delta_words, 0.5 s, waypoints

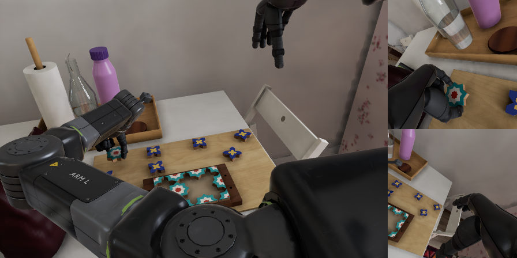R 139 212 570, 0 100 0, -15 0 99, 96, tips 15 -12 123, 21 106 124, 4 106 125, -13 107 122, -28 104 102. L -277 553 689, 0 100 0, 88 0 -48, 29, tips 15 -16 124, 15 -76 126, 7 -44 64, -10 -41 58, -21 -40 52. Base. Camera 621, -3 57 82, 100 6 0

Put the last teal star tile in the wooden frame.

R right 0 L right 111 near 52 cw 10 close 15t501489499i501511499m500499499r499498499l500498498 B500500500
